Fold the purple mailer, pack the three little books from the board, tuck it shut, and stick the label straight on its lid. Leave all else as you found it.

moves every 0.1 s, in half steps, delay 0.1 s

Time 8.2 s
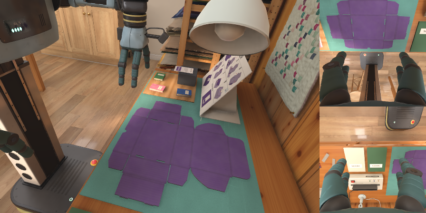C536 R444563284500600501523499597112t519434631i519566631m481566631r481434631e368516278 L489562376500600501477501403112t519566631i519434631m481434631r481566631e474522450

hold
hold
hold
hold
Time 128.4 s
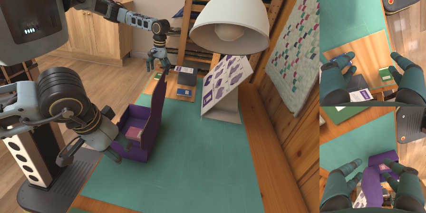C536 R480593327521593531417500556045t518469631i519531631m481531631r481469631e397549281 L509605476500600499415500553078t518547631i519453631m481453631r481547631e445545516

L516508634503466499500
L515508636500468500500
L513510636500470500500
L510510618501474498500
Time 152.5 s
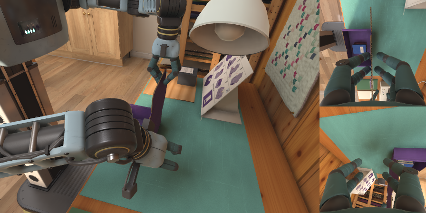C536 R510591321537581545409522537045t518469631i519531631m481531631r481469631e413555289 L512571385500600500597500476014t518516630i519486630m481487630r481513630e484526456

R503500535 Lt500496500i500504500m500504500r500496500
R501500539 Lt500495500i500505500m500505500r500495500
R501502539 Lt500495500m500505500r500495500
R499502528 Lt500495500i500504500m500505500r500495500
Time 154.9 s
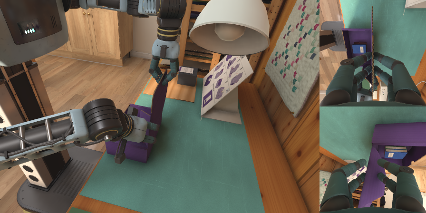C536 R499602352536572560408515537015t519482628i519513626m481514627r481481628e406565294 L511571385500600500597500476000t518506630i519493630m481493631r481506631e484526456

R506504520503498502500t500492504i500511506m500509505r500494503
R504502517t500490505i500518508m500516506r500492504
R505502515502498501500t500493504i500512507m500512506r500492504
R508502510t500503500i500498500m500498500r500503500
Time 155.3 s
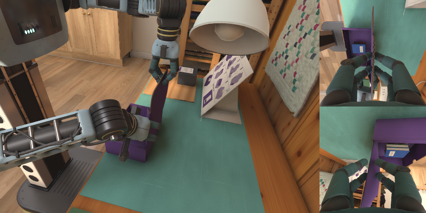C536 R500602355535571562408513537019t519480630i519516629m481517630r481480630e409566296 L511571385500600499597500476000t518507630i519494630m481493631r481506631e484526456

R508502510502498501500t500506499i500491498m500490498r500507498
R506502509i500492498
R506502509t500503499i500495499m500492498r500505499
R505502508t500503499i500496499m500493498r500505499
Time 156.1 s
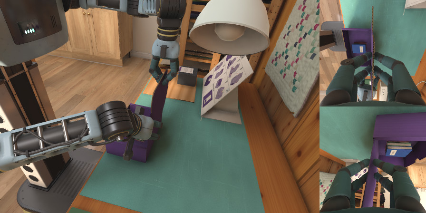C536 R502603357534570564407512536002t519489629i519507628m481509629r481488629e411567298 L512571385500600500597500476000t518507630i519494630m481493631r481506631e484526456

Ri500492497m500490496r500509497
Rt500505498i500491496m500489495r500510496
Ri500490495m500488494r500511495
Rt500506497i500489495m500487494r500512494
Rt500507497i500488494m500486493r500513494
Rt500508497i500487494m500485493r500514494 L497500501
Ri500486493m500484492r500515493 L497498501t500487493i500521487m500523486r500477486
Rt500509496i500485492m500482491r500517492 Lt500495498i500508496m500508496r500492496
Rt500510495i500484491m500481490r500518491 Lt500501500i500499500m500499500r500501500
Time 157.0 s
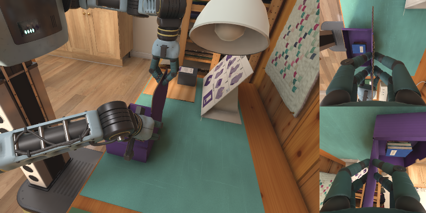C536 R502603357533570564407512536000t519490629i519506628m481509629r481489629e412567298 L512571385500600500597500476000t518507630i519494630m481493631r481506631e484526456

Rt500511495i500483491 L497498501t500503500i500497500m500497500r500503500
Ri500482490m500480489r500520490 Lt500505500i500495500m500495500r500505500
Rt500512494i500481489m500479488r500521489 Lt500508500i500492500m500492500r500509500
Rt500513493m500478487r500522487 Lt500507501
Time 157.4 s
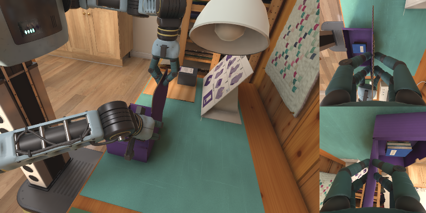C536 R503603357533570564407512535000t519490629i519505628m481508628r481489629e412567298 L512571385500600500597500476005t519511630i519490630m481489631r481510631e484526456

Rt500514493i500480488m500477487r500523487 Lt500504501r500505500
L498498503t500504501i500495501m500496500r500504500
L500498514m500497500
L502498530497500498500t500504500i500495500m500495500r500504500
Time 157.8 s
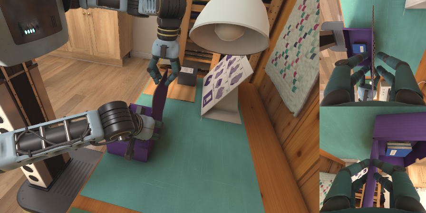C536 R503603357533570564407512535000t518490629i519505628m481508628r481489629e412567298 L511571385500600500597500476018t519517631i519483631m481483631r481517631e484526456

L509500560492500497500t500503500e498504563
L516500586488500497500t500504500i500495500m500495500r500505500e490504598
L523500605482498498500
L530502609479498496500t500505500i500495500m500495500r500506500
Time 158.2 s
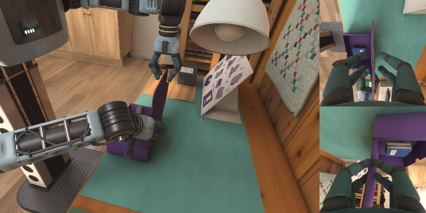C536 R503603357533570564407512535000t518490629i519505628m481508628r481489629e412567298 L514571395502600495597497476027t519522631i519478631m481478631r481521631e484526466

L540506597473498494500r500504500
L551512580469498492500t500505500i500495500m500495500r500505500
L563526564462496492500t500504500i500496500m500496500r500504500
L573538554458496492500t500504500i500495500m500496500r500504500
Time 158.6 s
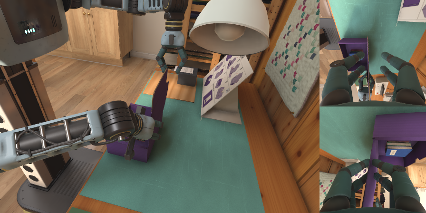C536 R503603358533570564407512535000t518490629i519505628m481508628r481489629e412567298 L521572411505598478597490478037t519527631i519474631m481473631r481527631e479529485

L564550541455494493500m500497500r500503500
L547560527455494493500t500502500m500497500r500503500
L526576512459492493500
L512582500464492493500t500501500
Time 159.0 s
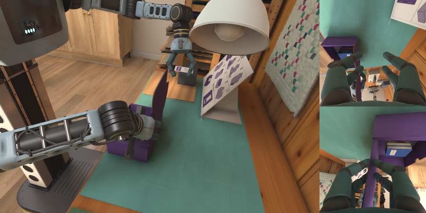C536 R503603358533570564407512535000t518490629i519505628m481508628r481489629e412567298 L532581416509588454597482485044t519530631i519470631m481470631r481530631e472535494

L503564495474494496500
hold
hold
hold
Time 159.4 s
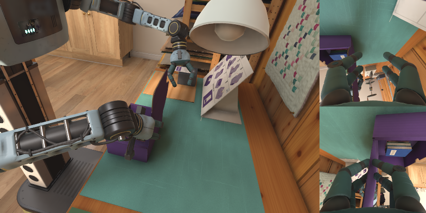C536 R503603358533570564407512535000t518490629i519505628m481508628r481489629e412567298 L533590416513581443597478491045t519531631i519470631m481469631r481531631e468542498

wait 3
L497500498
hold
L497500498
hold
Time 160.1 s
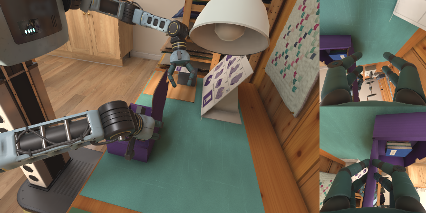C536 R503603358533570564407512535000t518490629i519505628m481508628r481489629e412567298 L533591416513581443597478491045t519531631i519470631m481469631r481531631e468542498

Rm500477486r500524486
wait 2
L469504504e488494519
L441510507t500501500i500498500m500499500r500501500e475490536
L417518507497500501500
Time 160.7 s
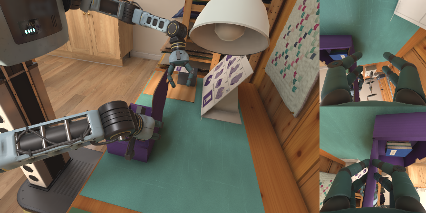C536 R503603358533570564407512535000t518490629i519505628m481508628r481489629e412567298 L531591416513581443597478491045t519531631i519470631m481469631r481531631e468542498

L413524499494500501500t500503500i500497500m500496500r500502500
L419532482489500502500t500502500r500502500
Rr500522487 L430536460483502504500t500501500i500499500r500501500
L446538439480504509500t500499500i500501500
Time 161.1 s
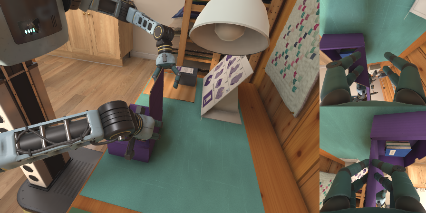C536 R503603358533569564407512535000t518489629i519504627m481509629r481490628e412567298 L517595415513579440597478492050t519533631i519467631m481469631r481532631e462541506

L462536426481506511500i500501500m500499501r500499500
L479528432486506510500t500494499i500509499m500508499r500491499
L490516446490504508500t500488497i500519496m500518496r500481496
L495510463492502505500t500481495i500528491m500528491r500472491
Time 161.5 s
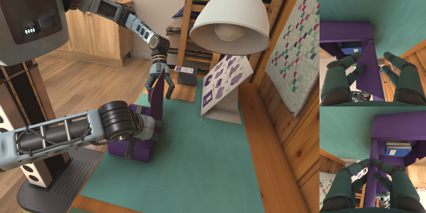C536 R503603358533570564407512535000t518490629i519505628m481509629r481490628e412567298 L511601404506573432598483491043t519530631i519471631m481472630r481529631e462547502

L498506473495502504500t500483495i500525491m500526491r500475491
L499504480496502502500t500487497i500517494m500520493r500479493
L497502482499502502500t500508504i500489506m500491505r500507504
L496502483499502502500t500511506i500483508m500485506
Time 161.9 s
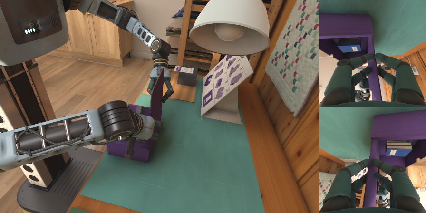C536 R503603358533570564407512535000t518489629i519504627m481509629r481490628e412567298 L511602399503571430598486490000t519511626i519497623m481493625r481512627e464549498

L496502483499502502500t500506504i500491506m500492505r500505503
L501502487t500492498i500510497m500512496r500487496
L502502489499502502500t500487495i500518493m500521492r500481493
L502502489t500484493i500523489m500526488r500476489
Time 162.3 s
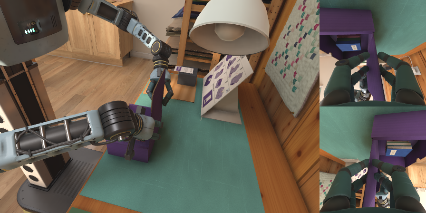C536 R503603358533570564407512535000t518490629i519505628m481509628r481490629e412567298 L511603396502570429599487489010t519515630i519490628m481486630r481515629e465550496

L501502491499502502500t500486494i500519489m500524487r500476487
L501502491t500489495i500516491m500520489
L499502490
Rt500515492i500482489 L499502490
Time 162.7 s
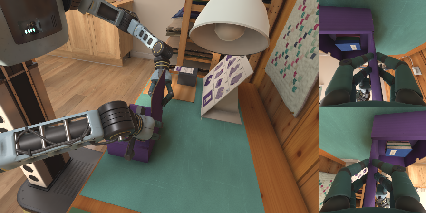C536 R503603357533570564407512535000t518489629i519504628m481509628r481490629e412567298 L512603395500570429599488488000t519511628i519496626m481492628r481511628e466551495

hold
L498502492499500502500
hold
L497502493
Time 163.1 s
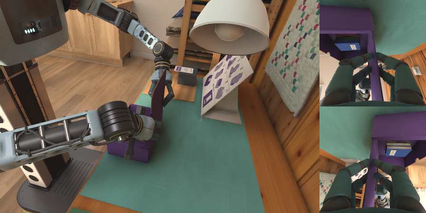C536 R503603357533570563407512536000t518490629i519505628m481509628r481490629e412567298 L512603395500570428599488488000t519511628i519496626m481492628r481511628e466551494

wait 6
R498498503t500511495i500486493m500481491r500519490 L498502496
R497498501t500508497i500491496m500487495r500513494 L497500498t500492496i500511494m500515492r500483491
R496496495498500499500t500503499i500497498m500495498r500505498 L499498502501500498500t500497499i500504498m500505498r500494498
R495492490t500499500i500501500m500501500r500499500 L498496506501498498500t500501500i500499500m500499500r500501500
R494490484497502498500t500497500i500503500m500503500r500497500 L501494513502498497500t500501500i500498500m500499500r500502500
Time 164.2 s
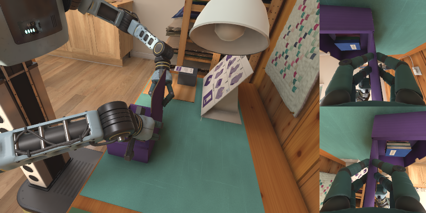C536 R503603357533570563407512535000t518489629i519505628m481509629r481489629e411567298 L512603395500570428599488488000t519512628i519496626m481492628r481511628e466551494

R493486477494502498500t500500499i500499499m500499499r500500499 L503492518i500500499r500500499
R491486473494502498500t500499499i500501499m500500499r500499499 L504488524504498498500t500502500i500498500m500499500r500502500
R491484470494502498500t500495500i500508501m500504500r500495500 L503486525504498498500t500504500i500496500m500497499r500503500e499480516
R488478466493504500500t500490501i500513502m500510500r500490501 L503486528505498496500t500504500r500504500e498480518
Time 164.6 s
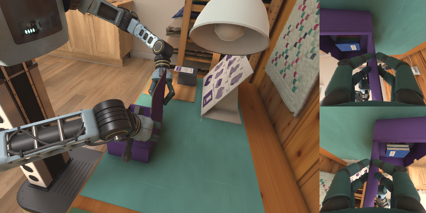C536 R502602353535571561408514536004t518487629i519507628m481513629r481486629e410566296 L512602397501571429598487489004t519514628i519494626m481488629r481514629e465550496

R484470461488504500500t500492502i500513503m500511501r500490502 L504484531505498496500t500505500i500493501m500495499r500505500
R480456449482502503500t500493502i500511502m500512501r500490501 L506480539508498495500t500505502i500490503m500492501r500507501
R481446440476500504500t500494501i500510501m500509501r500494501 L506472546510498495500t500506502i500487504m500489502r500508501
R495456433476496511500i500508501m500505501 L508460555518498495500t500505502i500489503m500489502r500505501
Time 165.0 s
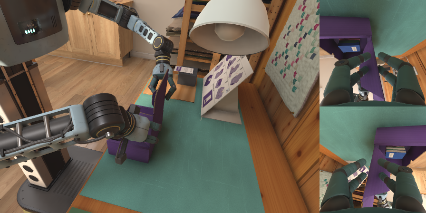C536 R500597347536575556408516537026t518478630i519519630m481523630r481476631e408562292 L514599403504573432598485490016t519519629i519487627m481482629r481520629e464547500

R515478431479492518500t500494500i500508500m500504500r500496500 L508446558525500495500t500504501i500492502m500493502r500503501
R545504436483490523500m500502500r500497500 L513426539533504497500i500495501m500499501r500501501
R567518450485488524500t500496500i500504500m500502500r500497500 L515408517540506500500
R573522478486490522500 L519390496550508503500
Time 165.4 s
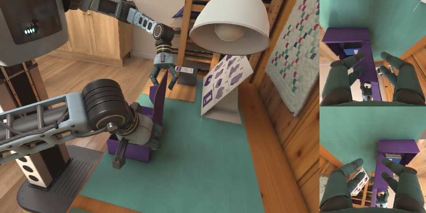C536 R501592335527584547406513532041t518471631i519528631m481529631r481471631e413557290 L515591412507581441598483488032t519525631i519476630m481472631r481525630e464541504

R569522511483490520500m500502500r500498500 L518378483558508506500m500501500
R558520547483494515500i500501500 L508382472558508506500t500497499i500505499m500505499r500495499e578430396
R551518573484496514500m500501500 L493394460553506506500t500501500i500499500m500501500r500500501e568430389
R542516586487498509500 L474412436547504504500t500496500i500506499m500507499r500494499
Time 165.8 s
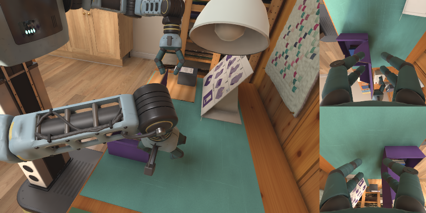C536 R513597334513590541403502525045t518469631i519530631m481531631r481469631e430554300 L519573411502595468597491479033t519525631i519476631m481475631r481525631e475532492

R536512589 L459426412543502504500t500501501i500499501m500500501r500501501
R528510587 L453442392535500501500r500501500
R521508587 L451458383526500500500
R514506590 L460478380514500500500m500498500
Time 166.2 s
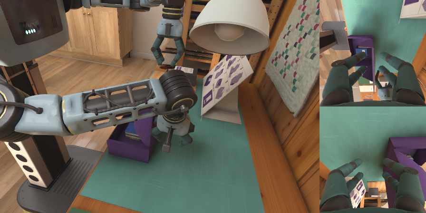C536 R520599349508593536403499524045t518469631i519531631m481531631r481469631e441553311 L513560398500600493597499476030t519524631i519477631m481477631r481523631e483522470

R510504589 L470494388i500499500
R506502565 L483502423
hold
hold
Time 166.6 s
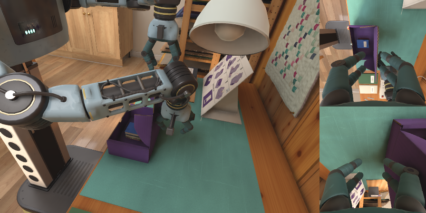C536 R523600363509593536403500524045t518469631i519531631m481531631r481469631e445553319 L508557379499600501597501476032t519524631i519476631m481476631r481524631e484519450

hold
R497498501
hold
hold
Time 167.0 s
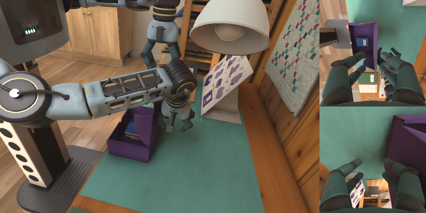C536 R523600364509593536403500524045t518469631i519531631m481531631r481469631e445553320 L508557378500600500597500476033t519524631i519476631m481475631r481524631e484519449

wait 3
L504512500t500497499i500504499m500505499r500496499
L510526499t500490497i500514496m500515496r500486496
R497498501 L510542499t500495500i500505500m500505500r500495500
L504548500t500497501i500503501m500503501r500497501e501518498
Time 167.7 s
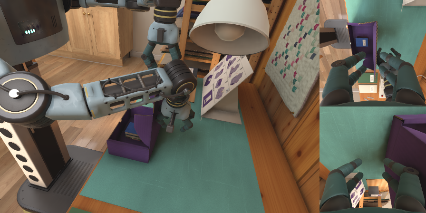C536 R523600364509593536403500524045t518469631i519531631m481531631r481469631e445553320 L509559378500600500597500476026t519521630i519479630m481480630r481521630e484520449

L501544503t500499502i500500502m500500502r500500502e501516503
L498536503t500497499i500505499m500506499r500495499e501514503
Lt500488495i500519492m500519492r500481492e500510500
L497510501t500496499i500506498m500506498r500494498
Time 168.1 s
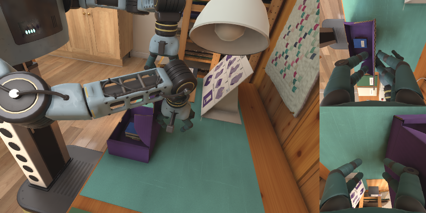C536 R523600364509593536403500524045t518469631i519531631m481531631r481469631e445553320 L510567378500600500597500476017t519517631i519484631m481484631r481516631e484523450

L497502501t500492498i500511496m500511496r500489496
Lt500501503i500492503m500492503r500507503
Lt500500502m500493503
Lt500501500i500501500m500501500r500499500
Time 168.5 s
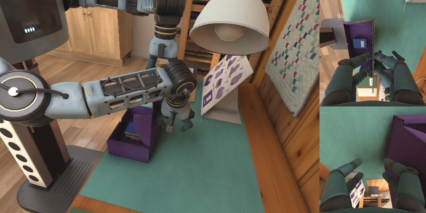C536 R523600364509593536403500524045t518469631i519531631m481531631r481469631e445552320 L510568378500600500597500476001t519509629i519492628m481493628r481509628e484523450

Lt500489494i500520491m500520491r500480491
Lt500480488i500533480m500533480r500467480
Lt500503502i500495502m500496502r500504502
Lt500495499i500508497m500508497r500490496
